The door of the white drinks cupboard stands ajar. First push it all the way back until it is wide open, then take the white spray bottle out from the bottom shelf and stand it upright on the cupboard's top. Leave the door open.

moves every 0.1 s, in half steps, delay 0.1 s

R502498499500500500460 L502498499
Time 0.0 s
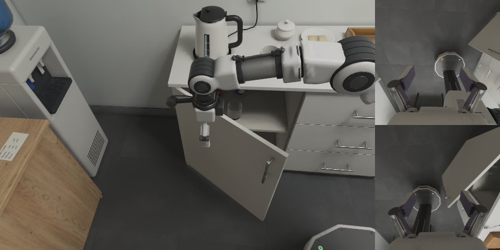C553 R498670372500600500514500599096e576605361 L509640245500600500514500599096e588581234

R504492513498500501460
R506480534497500503460
R513466561495498506460
R516456585494498508460
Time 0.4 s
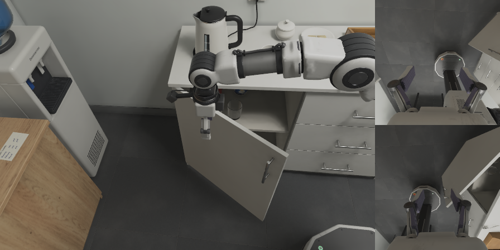C553 R498668376499600499514502599050e577605364 L509640245500600500514500599096e588581234

R522452598493498511460 L504498501
R527450605493498511465
R533454605493498511500
R536458606493498511500
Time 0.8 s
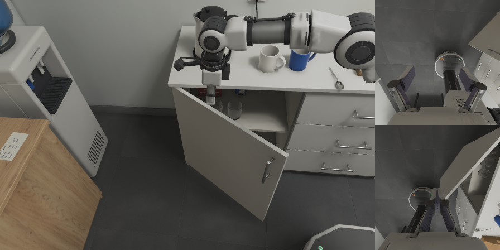C553 R503659396492599493512508599000e583602377 L510640245500600500514500599096e588581234

R539464605493498511500
R545468603495498510500
R549470604495500510500
R555474602495500510500
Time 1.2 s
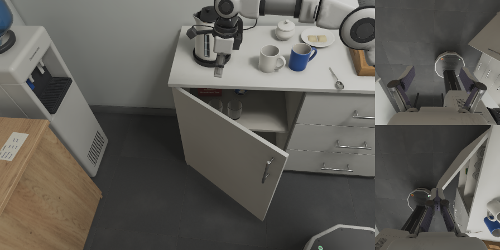C553 R510652417485598488510514599000e591602392 L509640245500600500514500599096e588581234

R556480598495498510500
R556486591495498510500
R548492573496500508500
R538494553497500505500
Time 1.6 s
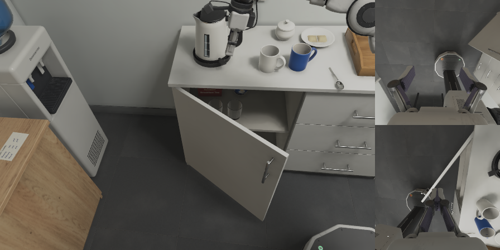C553 R521649437478596483508519598000e600604405 L510640246500600500514500599096e588581234

R524496528499500503500
hold
hold
hold
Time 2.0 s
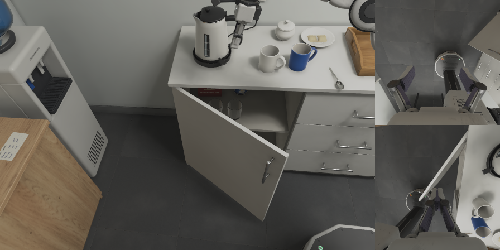C553 R525648443476595481507521598000e604606410 L509640245500600500514500599096e588581234

hold
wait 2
R505496496
hold
R505496494
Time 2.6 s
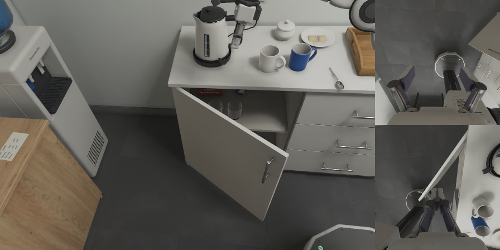C553 R525648443476595482507521598000e604606410 L509640246500600500514500599096e588581234

hold
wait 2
L501500497
R503504497e494512500 L501506497e494510502
R503512497e494520500 L501514497e494518502
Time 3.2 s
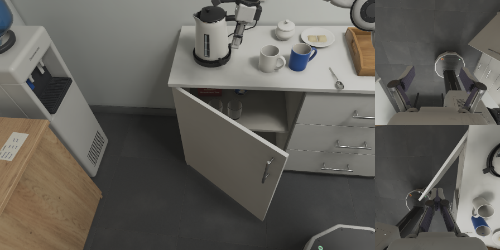C553 R525648442476595482507521598000e604605410 L509640245500600500514500599096e588581234

R501520497e494528500 L503522497e494526502
R501526497e494536500 L503528497e494534502
R501534497e494544500 L501536497e494542502
R503542497e494548500 L501544497e494548502
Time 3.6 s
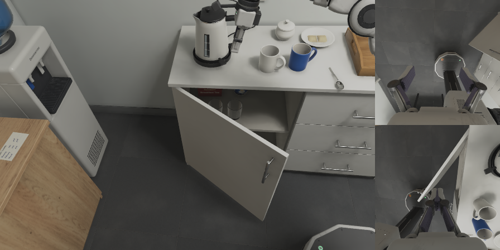C553 R525653442476595482507521598000e604609410 L510645245500600500514500599096e588585234

R503550497e496550501 L502552499e494550502
R503554497e497550503 L504554499e494550502
R503550497e496550501 L503550497e494548502
R503544497e494550500 L503544497e494548502
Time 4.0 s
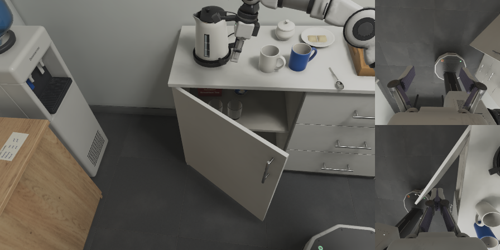C553 R525664442476595482507521598000e605618410 L510656246500600500514500599096e588594234

R503540497e494550500 L501542497e494548502
R501540497e494550500 L501542497e494548502
R501542497e494548500 L501544497e494548502
R501542497e494548500 L501544497e494548502
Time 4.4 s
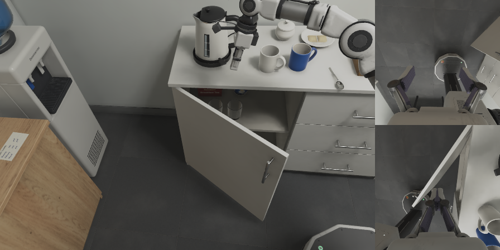C553 R525673442476595482507521598000e605627410 L509665245500600500514500599096e588603234

R503540497e494548500 L503542497e494548502
R503540497e494550500 L503542497e494548502
R503540497e494550500 L501542497e494548502
R501544497e494550500 L502546499e494548502
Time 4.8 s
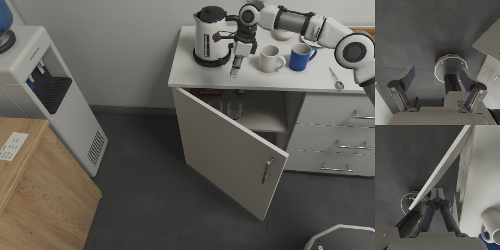C553 R525681442476595482507521598000e605636410 L510674245500600500514500599096e588612234

R501544497e494550500 L502544499e494548502
R501542497e494550500 L501542497e494548502
R503540497e494550500 L501540497e494548502
R503542497e496550499 L503546497e494548502
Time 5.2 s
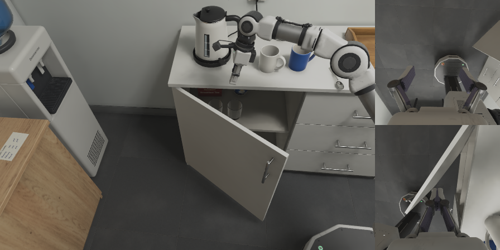C553 R525689442476595482507521598000e605645410 L509681246500600500514500599096e588620234

R501542497e494550500 L503544497e494548502
R502542499e494550500 L501542497e494548502
R501542497e494548500 L501544497e494548502
R503542497e496548499 L502544499e494546502
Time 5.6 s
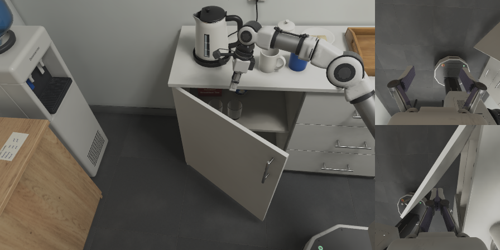C553 R525699442476595482507521598000e605654410 L509691245500600500514500599096e588630234

R503542497e496548501 L502544499e494548502
R501540497e494550500 L501542497e494548502
R501542497e494550500 L501544497e494548502
R501542497e494550500 L501544497e496548501
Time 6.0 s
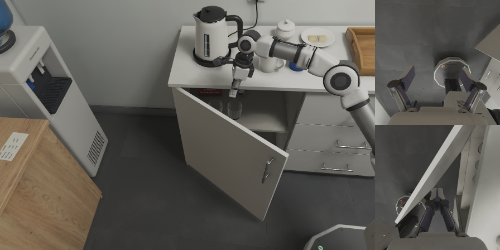C553 R525707442476595482507521598000e605663410 L510699246500600500514500599096e588638234

R504542499e496548499 L501542497e496548501
R502542499e496548501 L502542499e496546501
R501540497e496546499 L501540497e496546501
R501540497e494548500 L501542497e496546501
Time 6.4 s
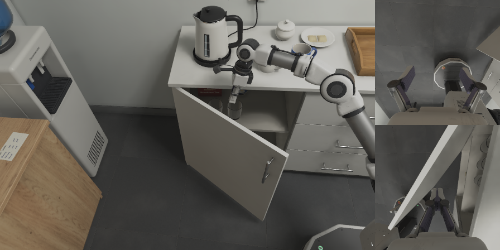C553 R525716442476595482507520598000e605672410 L509708245500600500514500599096e588647234

R501540497e496546499 L501542497e496546501
R501540497e496548499 L504542499e496546501
R501540497e496548499 L502542499e496546501
R503538497e496548499 L501540497e496548501
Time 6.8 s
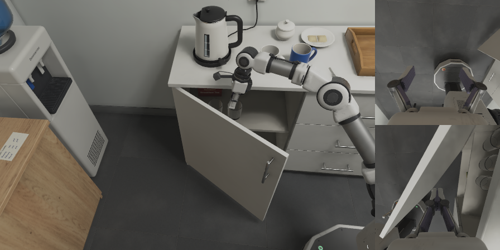C553 R525726442476595482507521598000e605680410 L510718245500600500514500599096e588656234

R501532497e493548498 L501534497e496548501
R501526497e493544498 L501526497e496542501
R501518497e493530498 L502518499e496530501
Re496516499 L502510499e494514502
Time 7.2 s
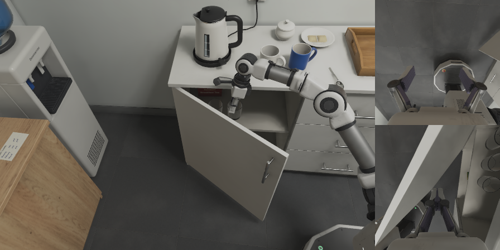C553 R525732442476595482507521598000e604689410 L510724245500600500514500599096e588665234

hold
hold
R502500499
hold
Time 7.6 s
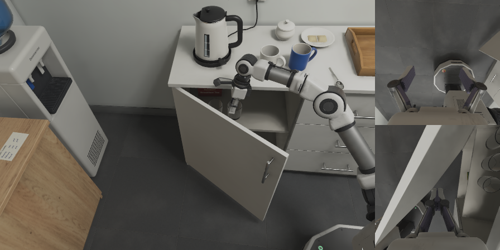C553 R525733442476595482507521598000e604690410 L510725246500600500514500599096e588666234

hold
R494500495499504503500 L501500497
R485502492497506503500
R476502483495506504500
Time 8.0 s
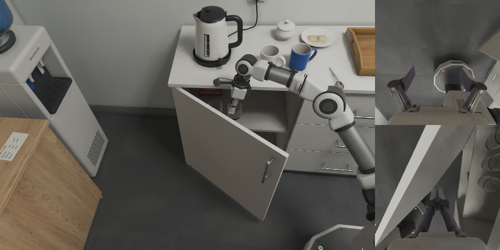C553 R525733442476595482508521597000e604691410 L510725246500600500514500599096e588666234

R473500473497504503500
R471498467497504503500
R473498467497504503500
R471498467495506506500
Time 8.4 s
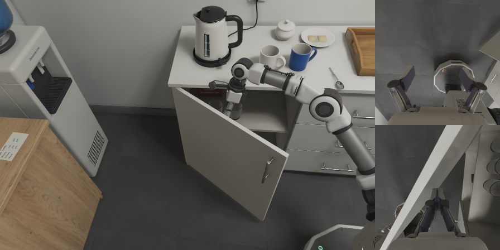C553 R519733437473594480511524596000e601691407 L510725245500600500514500599096e588666234

R468498464494508508500
R458498459490512514500
R453498456485516519500
R446498456483520524500
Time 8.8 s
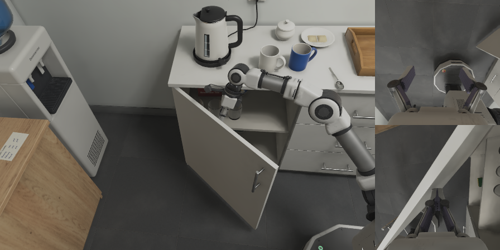C553 R511734430465591477516530594000e599690405 L510725245500600500514500599096e588666234

R440498456481522527500
R434498458482524529500
R431498461482524529500
R430498465482524531500
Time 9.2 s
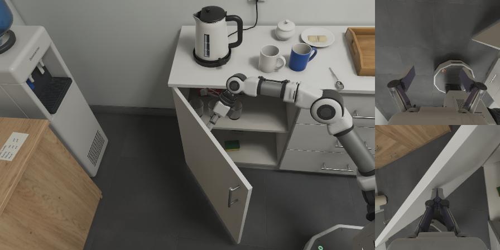C553 R500734423449582473522543588000e599688403 L510725245500600500514500599096e588666234

R430498472484524530500
R428500477484524530500
R426498479485522532500
R426498484487522531500
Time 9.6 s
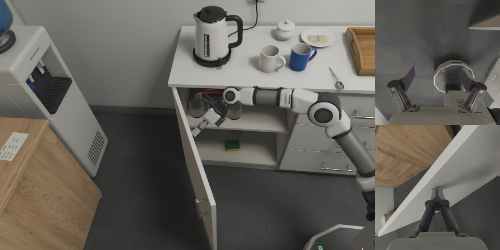C553 R486734417430567475526557578000e596688400 L510725245500600500514500599096e588666234

R427498487487522531500
R429498493489522533500
R430498499489522533500
R434500502491520530500
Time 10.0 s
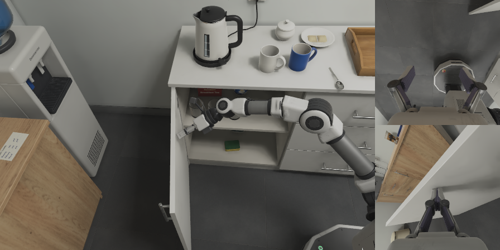C553 R469734414413546482523570568000e590692397 L510725245500600500514500599096e588666234

R439500505493518530500
R446498509494518527500
R451498509495516525500
R457498509496514522500
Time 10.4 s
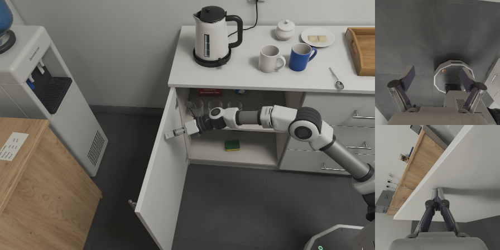C553 R457735416405529491518577561000e582699394 L510725245500600500514500599096e588666234

R459498511496512522500
R466496511498510520500
R469496510499510517500
R475496508498508515500
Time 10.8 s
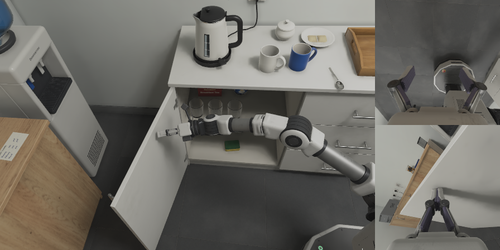C553 R449735418401516498512581558000e575706391 L510725245500600500514500599096e588666234

R480498504497508511500
R490498503
R498498501501502504500
hold
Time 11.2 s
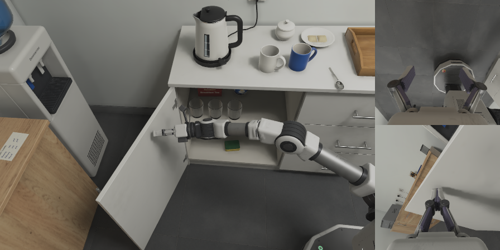C553 R445735419401510502510582556000e572712390 L510725245500600500514500599096e588666234

R502498499
hold
hold
R499498498
R496496499499502503500
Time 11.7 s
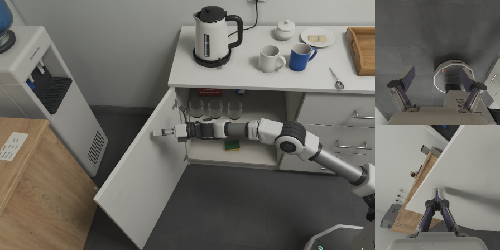C553 R445735419400509503509582557000e571712390 L510725245500600500514500599096e588666234

R492496502497504505500
R492496502498504507500
R490498503500504506500
R492500502500502506500
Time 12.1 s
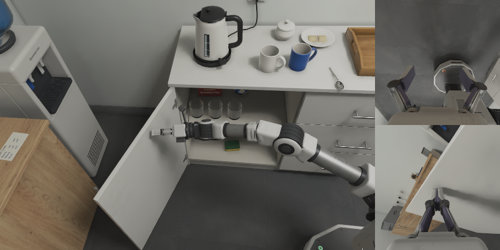C553 R444735420400507504508583556000e570715389 L510725245500600500514500599096e588666234

R492498502500502506500
R492496502500504506500
R504498499500500500500
hold
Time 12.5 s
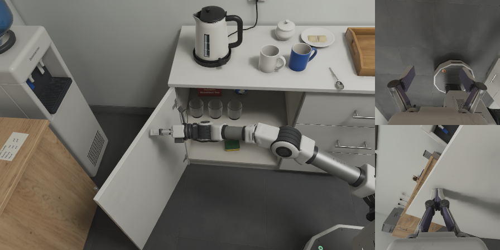C553 R442735420400503506506583556000e568718389 L510725245500600500514500599096e588666234

hold
R503498497
hold
hold
R512480492
